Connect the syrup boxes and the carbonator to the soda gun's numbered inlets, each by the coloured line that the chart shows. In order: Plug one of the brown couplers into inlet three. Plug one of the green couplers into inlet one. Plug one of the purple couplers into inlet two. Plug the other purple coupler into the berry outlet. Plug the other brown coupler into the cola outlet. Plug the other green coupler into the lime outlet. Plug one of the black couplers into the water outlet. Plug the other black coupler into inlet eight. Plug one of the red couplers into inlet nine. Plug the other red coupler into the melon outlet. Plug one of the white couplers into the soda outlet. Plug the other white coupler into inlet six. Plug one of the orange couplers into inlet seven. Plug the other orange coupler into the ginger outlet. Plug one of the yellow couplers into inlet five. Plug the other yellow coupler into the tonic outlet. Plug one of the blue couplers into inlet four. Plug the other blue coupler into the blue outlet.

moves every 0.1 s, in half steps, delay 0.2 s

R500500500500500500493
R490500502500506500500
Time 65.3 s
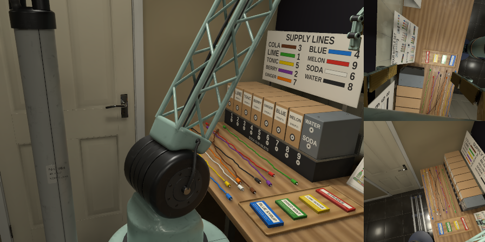C519 R660521493500600500405500468176e561439429

R473502506500514500481
R454500511500522500500
R439498515502530498485
R429500518502534498500
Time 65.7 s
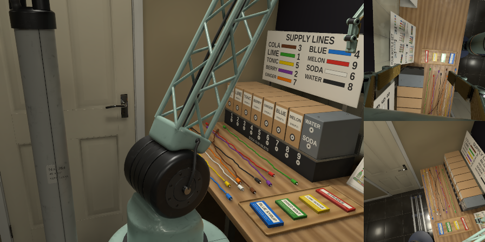C519 R656522494500600500403500476157e559438429

R425498517502536500483
R427500517502536502500
R427500517502536502484
R424498519502536502500
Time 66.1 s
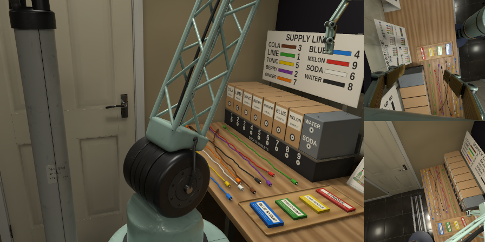C519 R641522498502600501400502503131e547432426

R424500519502534502484
R427500517502534502500
R427500517502536502483
R427500517502536502500
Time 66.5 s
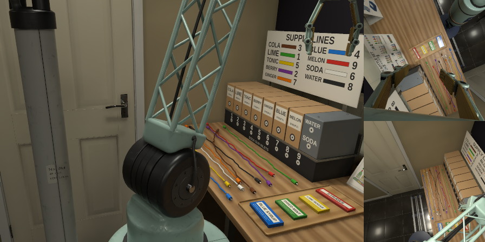C519 R624522502503600501405502530107e535427423

R427500517502536502483
R427500517502536502500
R427502517502534502483
R427500517504534503500
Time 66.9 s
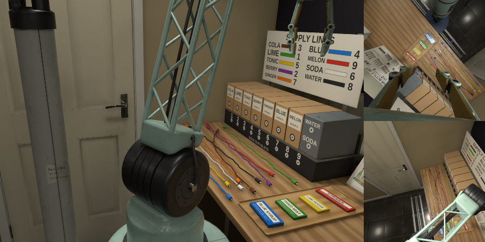C519 R608522506504600502417502556081e525424419

R427500517504536503484
R427500517502536502500
R427500517501536504484
R427500517503536505500
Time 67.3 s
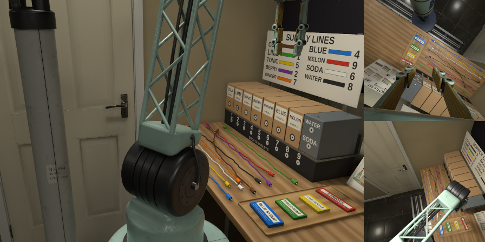C519 R591522509505600502436502577056e516422416

R427500517504536503484
R427502517502534502500
R431502518501534504493
R443500514501528504500
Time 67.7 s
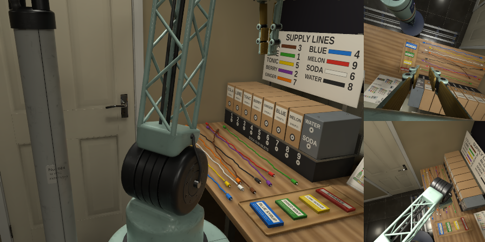C519 R575523513506600502460501592031e510420412

R462500508502518502500
R479500505501510504500
R490500502501504504500
R495500503502502502500
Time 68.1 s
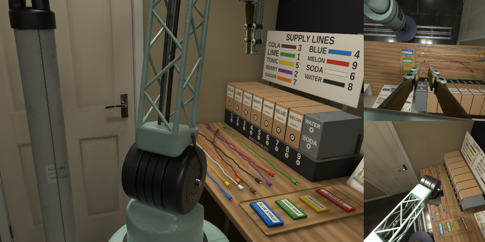C519 R564523516507600501478500598026e506420411

hold
R500500500500500502500
hold
hold
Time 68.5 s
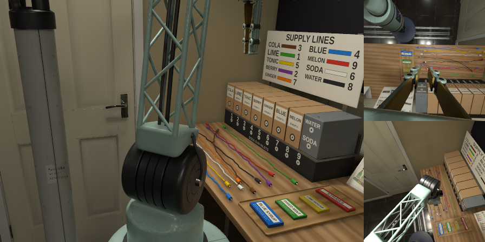C519 R563523516506600502480499598026e505419411

hold
B503500500
B511500500
B522500500
B533500500
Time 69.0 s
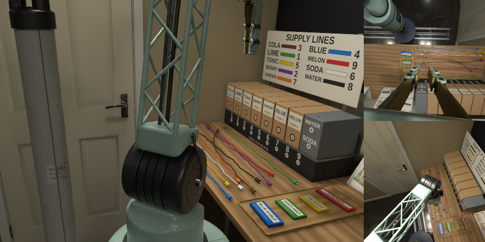C519 R563523516505600502480499598026e505420411

B542500501
B550500501
B556500500
B559500500
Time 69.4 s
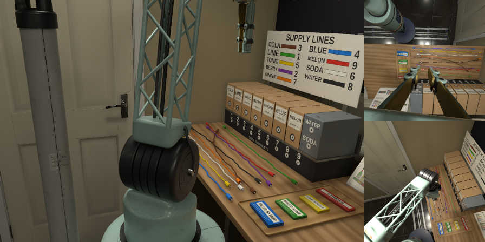C519 R558523529505600502480499598026e501419424

B561500501
B561500501
B559499500
B555499500
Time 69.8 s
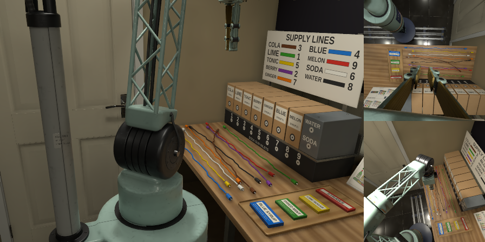C519 R550523554505600502480499598026e493420448

B548500500
B541500501
B532500501
B522500500
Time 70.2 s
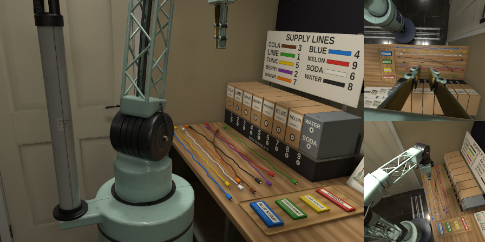C519 R542523577505600501480500598026e485420472

B511500500
hold
hold
hold
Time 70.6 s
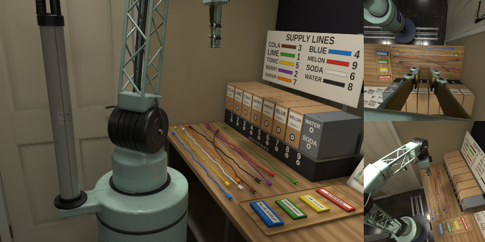C519 R539523587505600501479500598026e482420482

hold
hold
hold
R500504500
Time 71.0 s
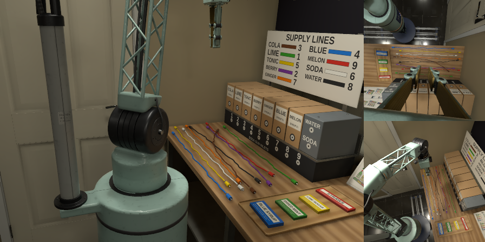C519 R539523587505600502479499598026e482420481

R500514500e500514500
R500528500e500530500
R500540500e500540500
R500548500e500542502
R500552500e500542502
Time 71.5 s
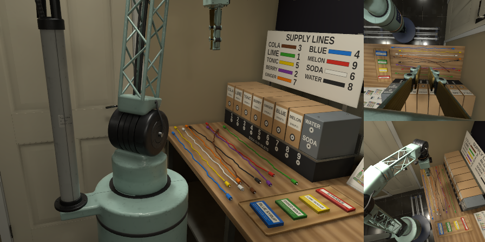C519 R539526587505600502479499598026e482423482

R500546500e500540500
R500540500e500540500
R500538500e500540500
R500538500e500540500
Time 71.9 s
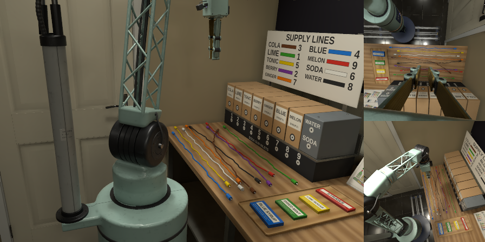C519 R539537587505600501479500598026e482432482

R500538500e500540500
R500540500e500540500
R500540500e500540500
R500540500e500540500
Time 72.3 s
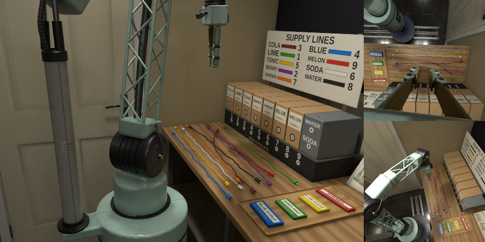C519 R539546587505600502479499598026e482441482

R500538500e500540500
R500530500e498540498
R500516500e498530498
hold
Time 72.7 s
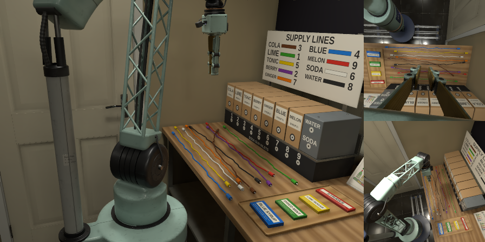C519 R539554587505600502479499598026e482450482

hold
hold
hold
hold
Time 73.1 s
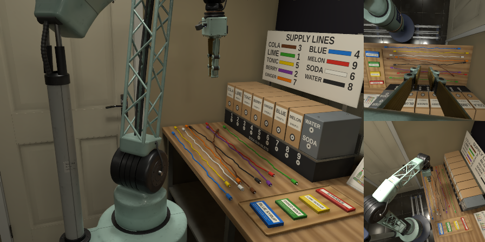C519 R539556587505600502479499598026e482453481

R504518517500494498500
R509536536503486496500
R514556557505480497500
R516564565505476495500
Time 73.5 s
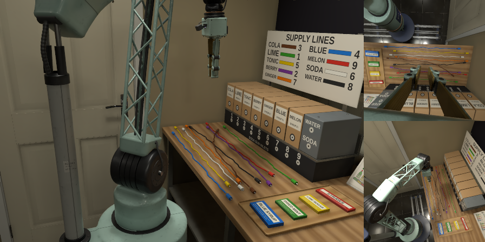C519 R539558588505600502478499597026e482453483

R520572572507474493500
R519574574509472493500
R519572574509472493500
R519574576509472493500
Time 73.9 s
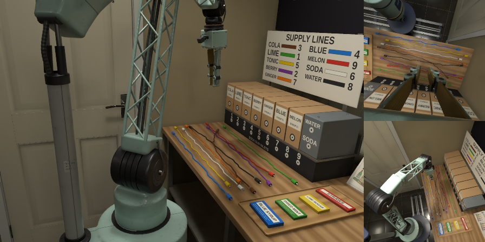C519 R542572602508600505461499592026e487456495

R517574575509472491500
R519572576511472492500
R519572576511472494500
R521572574511474494500
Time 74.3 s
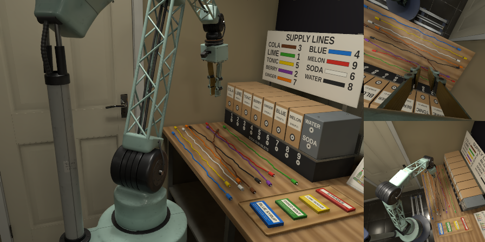C519 R547588618510599510442498582026e493462509

R519574574511472492500
R519574574511472492500
R519572576511472494500
R519572576511472494500
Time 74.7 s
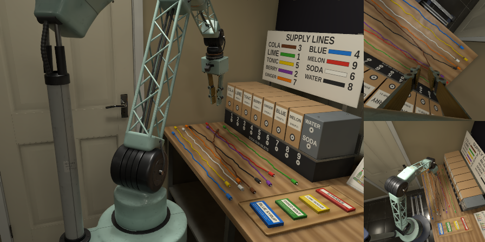C519 R551604635511598517426497568026e499469524

R519572576511472492500
R519572574511472492500
R519572574511472494500
R519574574511474494500
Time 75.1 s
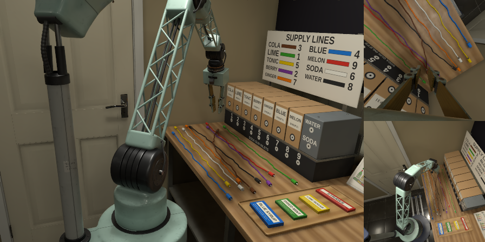C519 R555620652511597524414498550026e505478539

R518576567509478493500
R516574557509482495500
R510558538
R505536519
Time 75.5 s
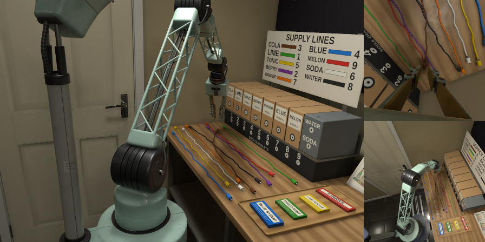C519 R559637667510595529405500533026e511490553

R503518507
R504512503
R502508502502500498500
hold
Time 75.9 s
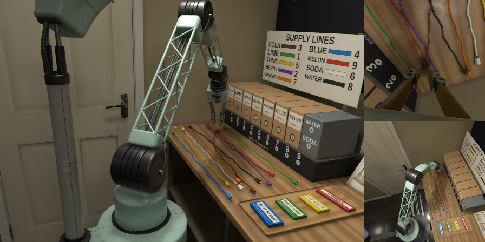C519 R560646673509594532404500529026e514496559

hold
hold
R500500500
hold
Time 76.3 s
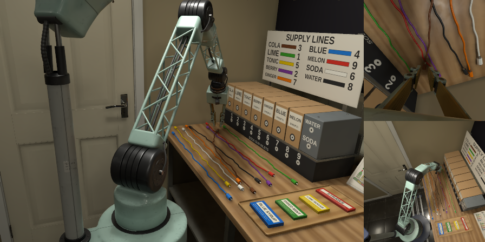C519 R560647673510594533404500529026e514496559

hold
R504506501501500506500
R508514501504500515500
R512526502507500519500
R508534501507500521500
R504536501506500515500
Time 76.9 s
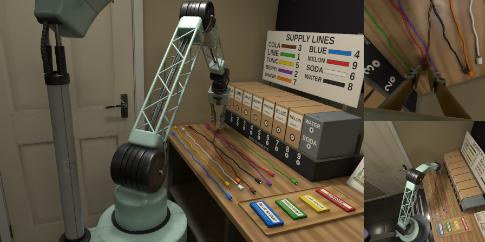C519 R561648673506594534404496529026e517497560

R500532502
R496520501502500502500
R498512500
hold
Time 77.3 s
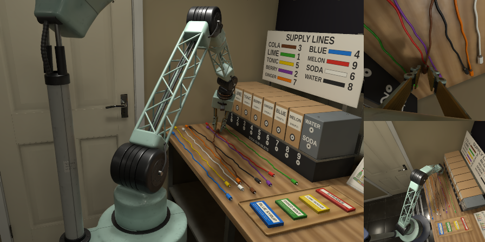C519 R562655674497593537405485529026e523502561

hold
hold
R500506500500500502474
hold
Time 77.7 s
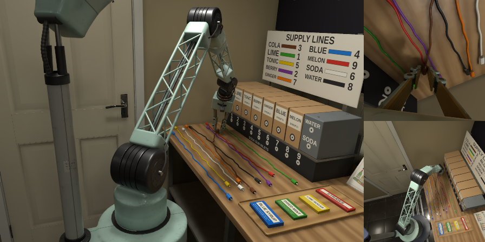C519 R562656674496593537405485529026e524502562

hold
R498504500500500500500
hold
hold
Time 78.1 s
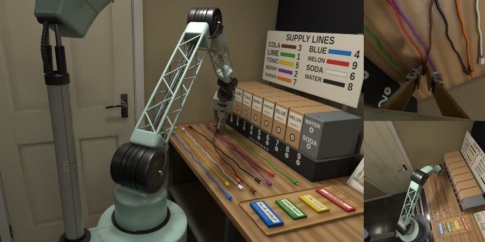C519 R562657674496593537406484529015e524503562

hold
hold
R498482500497500491500
R498460500494502485500
R499440494491510480500
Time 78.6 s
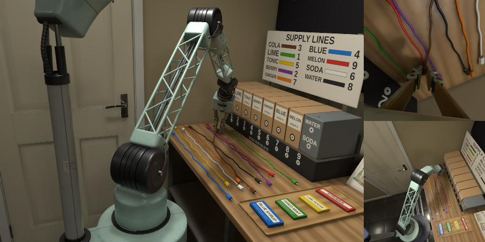C519 R562657674496593537406484529015e524503562

R506438487491518478500
R511450479494526485500
R516472476497534491500
R518490474496536497500
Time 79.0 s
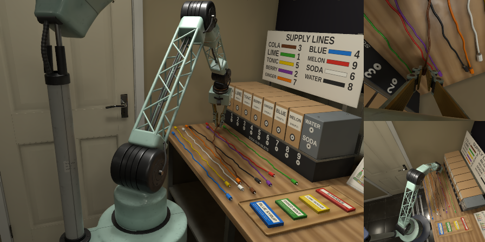C519 R562646672509594533407496535015e516496558

R516490472498536498500
R518490472498536498500
R516492474498536498500
R518494474496536499500
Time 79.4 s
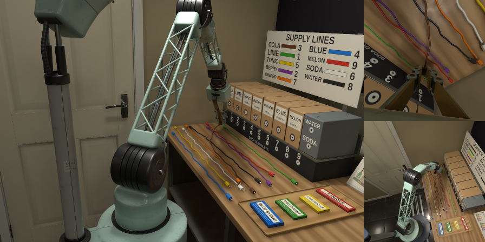C519 R566642666519594529419499558015e512492555

R516494474498536500500
R518492474498536500500
R518494474498534498500
R520496475498534498500
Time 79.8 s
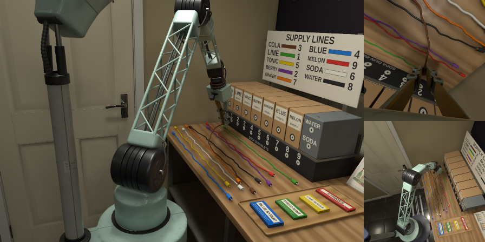C519 R570640660526594522438499578015e511491554

R524498477498534498500
R540516488498528500500
R554536502498518500500
R549538509498510500500
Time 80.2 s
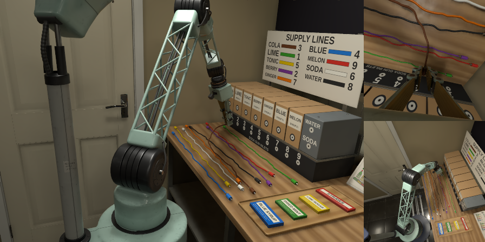C519 R574639655531594515460499592014e511491554

R531522507
R517510505
R510508503
R504504503
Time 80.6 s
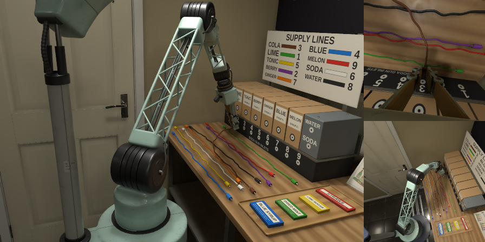C519 R583645656531594510469501595014e517498560

R502502500
hold
hold
hold
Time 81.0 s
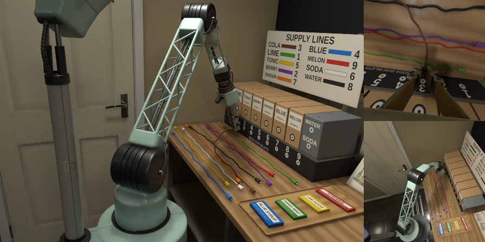C519 R585647656532594511469500595014e518498560

R515496506
R529494510
R527496508
R519498507502498498500
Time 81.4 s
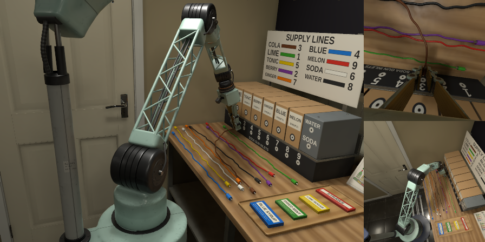C519 R587646657532594510469500595014e518499561

R517498507
R517500505
R517500505
R517500505
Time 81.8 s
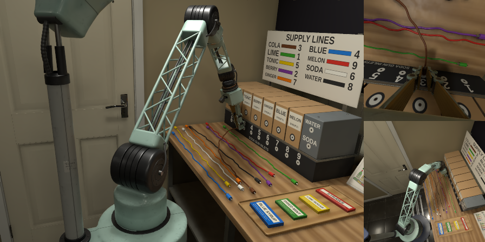C519 R592646659532594511468500595015e521501561

R515500506
hold
hold
hold
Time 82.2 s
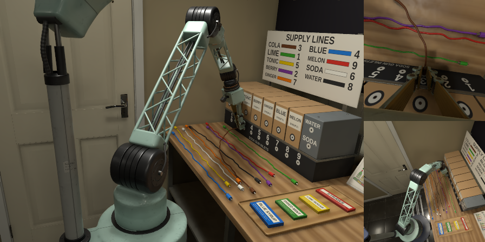C519 R593646659531594510468500595015e522502562

hold
R510498503
R509498505
R511498506
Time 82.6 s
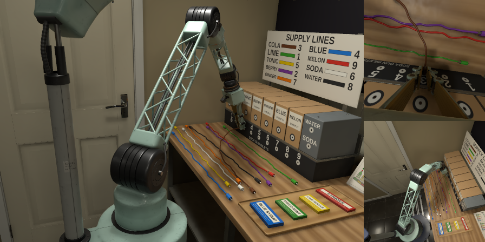C519 R594646659532594511468500595014e522502562

hold
hold
R502498502
R496498501
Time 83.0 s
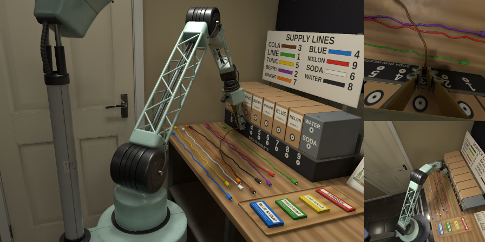C519 R594646659532594510468500595014e522502562

R496498499
hold
hold
R498498500
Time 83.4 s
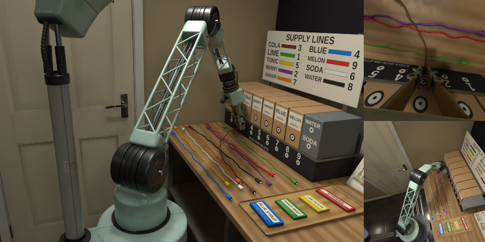C519 R593646659533594512468500595014e521501561

hold
R500498502
R502498502499500504510
hold
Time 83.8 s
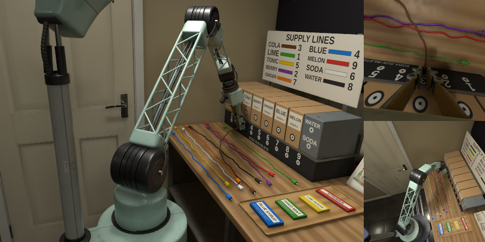C519 R593646659534593511468500595014e521501562

hold
hold
hold
hold
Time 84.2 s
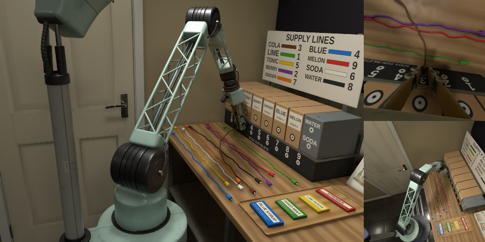C519 R594646659532594511468500595025e522502562

R485482494
R467462489500498500500
R456448493500490500500
R457454502498480500500
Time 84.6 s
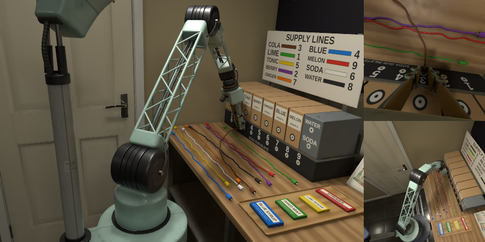C519 R591644659533594511468500595025e521500561

R470474512498470500500
R485492522498464500500
R492506527498464500500
R492504527498462500500
